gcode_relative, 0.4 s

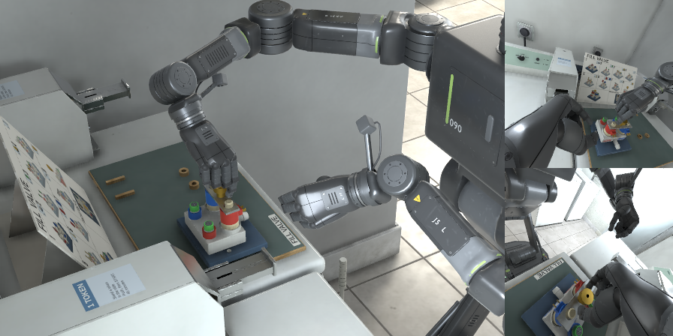R 492 -222 142, 0 1 -100, -27 96 0, 21, tips 15 22 124, 15 72 126, 6 43 74, -10 41 66, -21 39 59. L 430 -43 214, 7 -81 -58, -100 -8 0, 6, tips 15 -31 124, 15 -63 126, 6 -43 74, -10 -40 66, -21 -39 59. Base. Camera 1008 991 1141, -35 -73 -59, -89 46 -3

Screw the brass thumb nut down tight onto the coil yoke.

T1 G91 G1 X-0.7 Y0.7 Z1.1 A0.0 B0.2 C5.5 S21.3
T2 G91 G1 X-0.5 Y0.3 Z0.2 A0.0 B0.0 C0.0 S6.6
